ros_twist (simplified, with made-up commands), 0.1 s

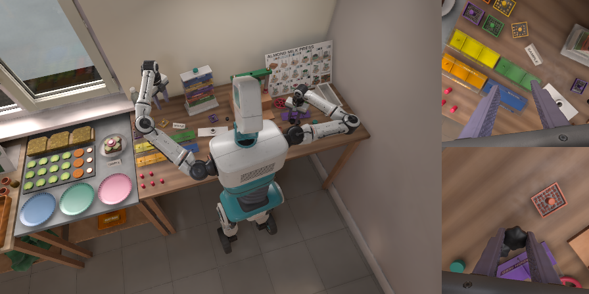R 291 -427 78, 0 0 -100, 81 59 0, 36. L 538 293 308, 0 0 -100, 56 -83 0, 53. Base. Camera -533 294 1391, 52 -15 -84, -36 -93 -5

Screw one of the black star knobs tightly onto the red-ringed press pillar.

right_twist: {linear: {x: 0.085, y: 0.016, z: 0.213}, angular: {x: 0.01, y: -0.01, z: 0.24}}
right_gripper: {position: 0.030}
left_twist: {linear: {x: 0.000, y: 0.000, z: 0.000}, angular: {x: 0.00, y: 0.00, z: 0.00}}
left_gripper: {position: 0.053}
cmd_vel: {linear: {x: 0.000, y: 0.000}, angular: {z: 0.00}}
